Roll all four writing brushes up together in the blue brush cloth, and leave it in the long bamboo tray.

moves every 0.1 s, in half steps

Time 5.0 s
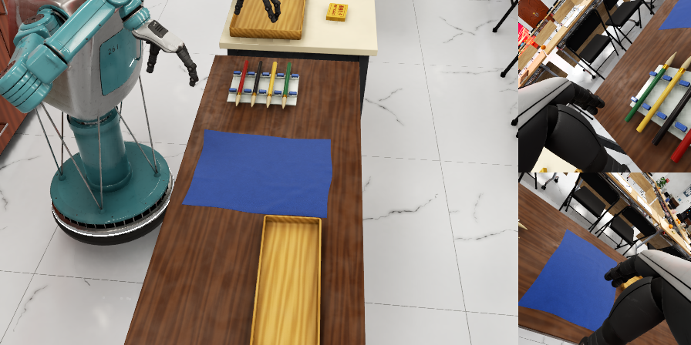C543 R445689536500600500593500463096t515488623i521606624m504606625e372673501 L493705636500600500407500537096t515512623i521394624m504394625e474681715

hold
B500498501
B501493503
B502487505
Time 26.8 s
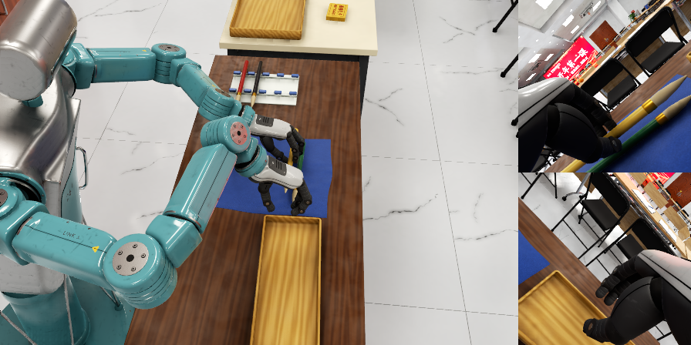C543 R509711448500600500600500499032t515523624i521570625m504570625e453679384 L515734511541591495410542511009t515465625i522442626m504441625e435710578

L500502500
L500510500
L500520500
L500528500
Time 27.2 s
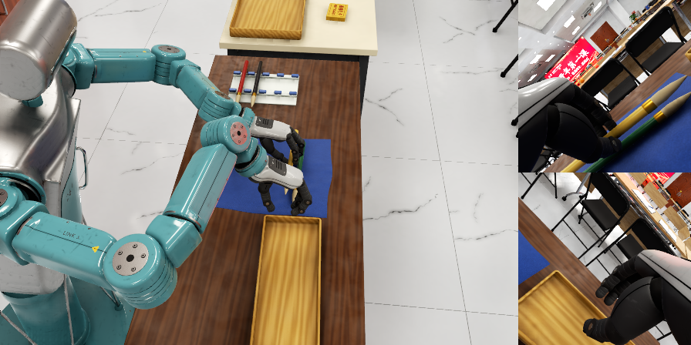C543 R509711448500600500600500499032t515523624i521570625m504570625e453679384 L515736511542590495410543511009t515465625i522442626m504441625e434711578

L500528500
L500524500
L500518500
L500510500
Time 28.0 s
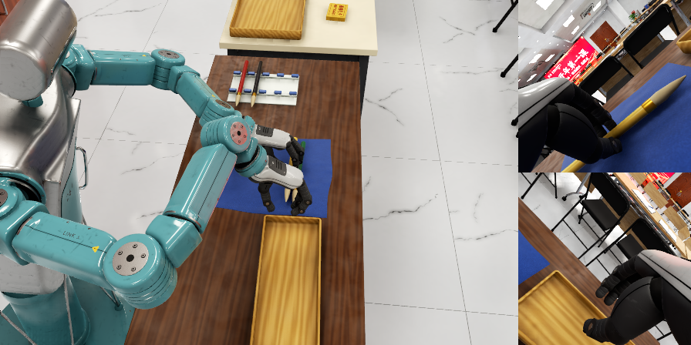C543 R509711448500600500600500499032t515523624i521570625m504570625e453679384 L515742511542591495410543511011t515466625i522441626m504440625e433714578

Lt500502500i500498500m500498500
Lt500502500i500498500m500497500
Lt500505500i500495500m500495500
Lm500497500
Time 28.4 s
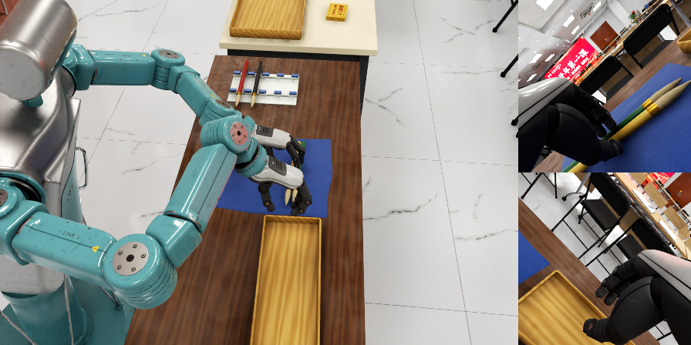C543 R509711448500600500600500499032t515523624i521570625m504570625e453679384 L515742511542591495410543511017t515469625i522438626m504437625e433714578

Lt500502499
hold
hold
hold
hold
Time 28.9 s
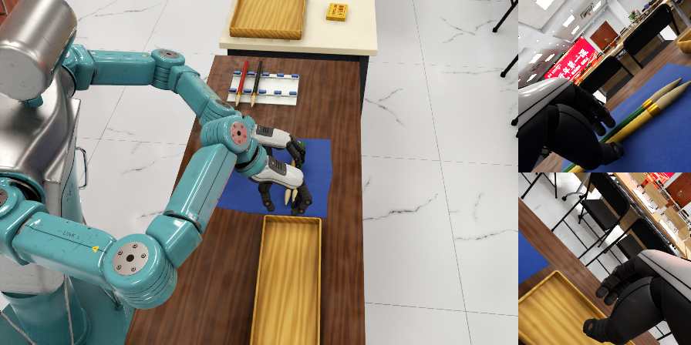C543 R509711448500600500600500499032t515523624i521570625m504570625e453679384 L515742511542591495410543511021t515471624i522435626m504435625e433714578

L500480502
L498458510500500502500t500503500i499497499m500497500
L492450539501500506500e492462533
L484458572501500511500i500498500e476456556
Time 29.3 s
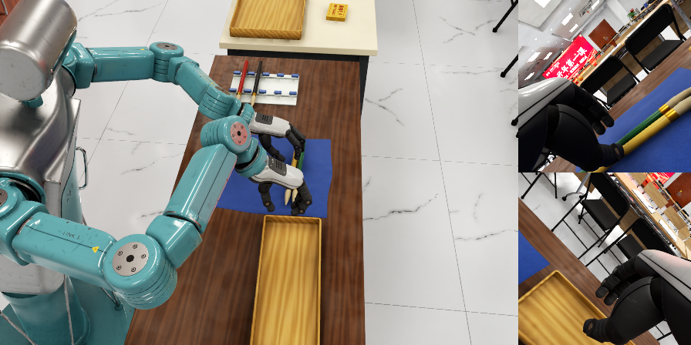C543 R509711448500600500600500499032t515523624i521570625m504570625e453679384 L514734516540592495409540511026t515473624i521433625m504433625e433710581

L478470604501500513500e456456571
L475480619502500517500
L473486627502500519500
L472488629502500519500
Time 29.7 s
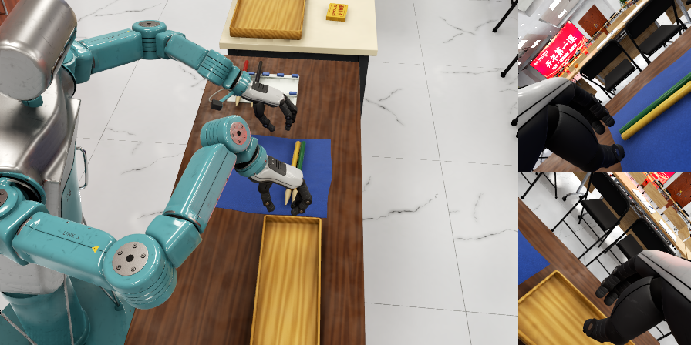C543 R509711448500600500600500499032t515523624i521570625m504570625e453679384 L508730541529596496405529511026t515474624i521433626m504432625e422702595

L472488629502498517500
L472486629502498517500
L472488629502498519500e441466537
L472488629503500519500e450466529
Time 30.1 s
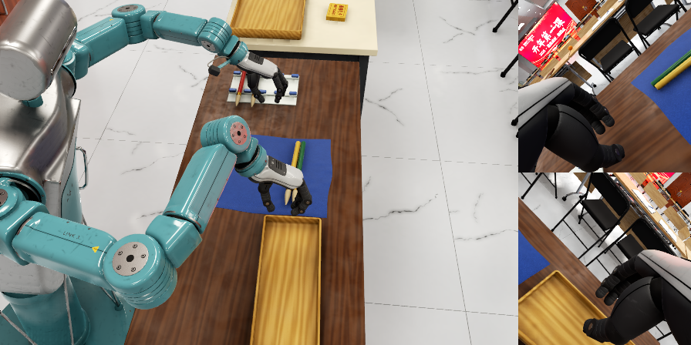C543 R509711448500600500600500499032t515523624i521570625m504570625e453679384 L503728564518598498402518510026t515474624i521433626m504432625e408695605

L472488629503500519500
L473490627502500519500
L474492621502498517500
L477496610502500515500
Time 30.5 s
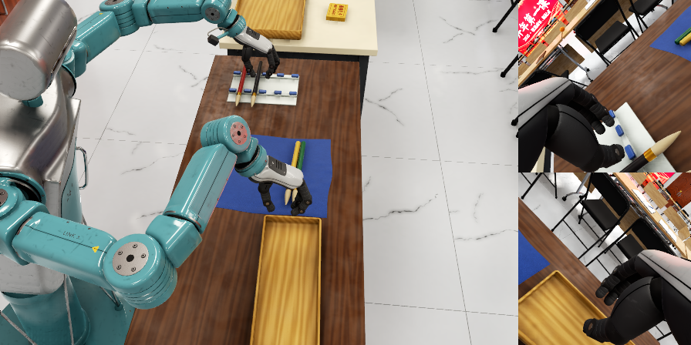C543 R509711448500600500600500499032t515523624i521570625m504570625e453679384 L496726594504600499401504510026t515474624i521433626m504432625e400691609

L482508580503500511500
L491518545502500507500
L496518517
L499508506
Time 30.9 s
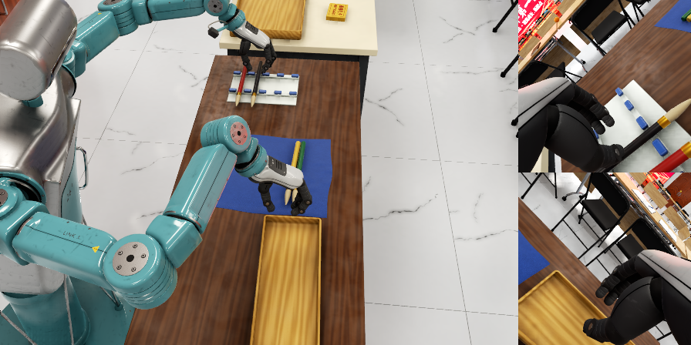C543 R509711448500600500600500499032t515523624i521570625m504570625e453679384 L494728602500600500401500510026t515474624i521433626m504432625e399691609

hold
hold
hold
L500516500
L502532500
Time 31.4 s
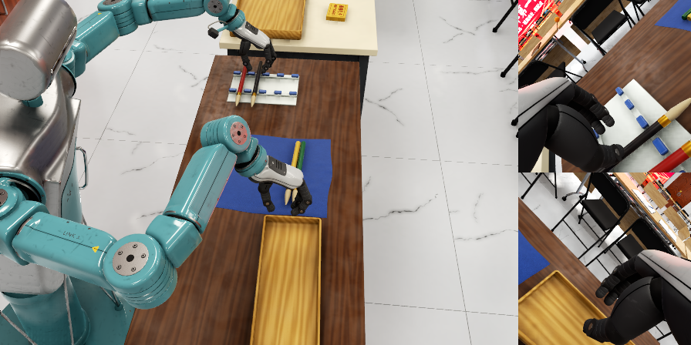C543 R509711448500600500600500499032t515523624i521570625m504570625e453679384 L494729602500600500401500510026t515474624i521433626m504432625e399692609

L501544502500502500500
L501546502
L500544502
L500538500
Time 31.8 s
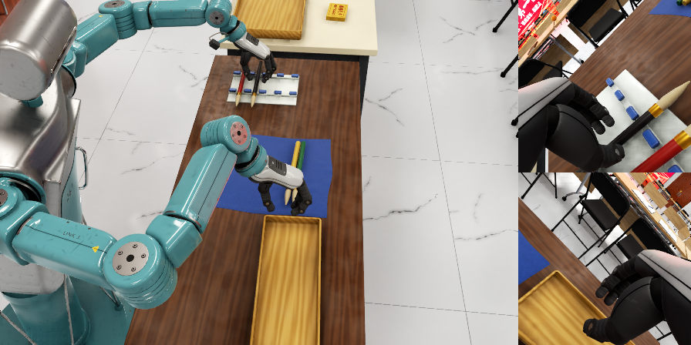C543 R509711448500600500600500499032t515523624i521570625m504570625e453679384 L494739603500600500401500511026t515474624i521433626m504432625e399694609

L500522500
L500508500
hold
Lt500498500i500503500m500502500
